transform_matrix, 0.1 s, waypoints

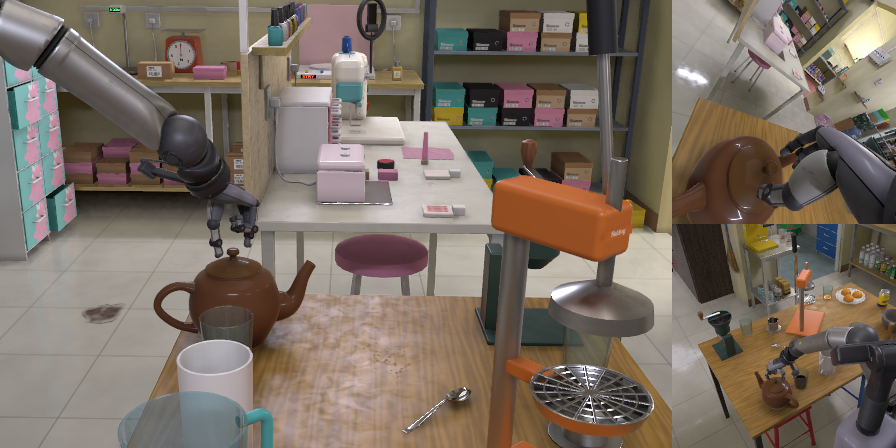R 484 2 156, 0 0 -100, 75 66 0, 29, tips 13 11 105, 13 69 106, 6 37 57, -8 34 51. Camera 478 -1107 548, 14 94 -31, 99 -14 1
matrix: -0.660 0.751 -0.001 0.484 0.751 0.660 -0.001 0.002 -0.001 -0.001 -1.000 0.156; gripper: 0.029; thumb: 0.013 0.011 0.105; index: 0.013 0.069 0.106; middle: 0.006 0.037 0.057; ring: -0.008 0.034 0.051

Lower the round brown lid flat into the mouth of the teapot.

matrix: -0.660 0.751 0.000 0.483 0.751 0.660 -0.002 -0.002 -0.001 -0.001 -1.000 0.180; gripper: 0.038; thumb: 0.013 0.005 0.104; index: 0.013 0.073 0.105; middle: 0.006 0.037 0.060; ring: -0.008 0.034 0.054
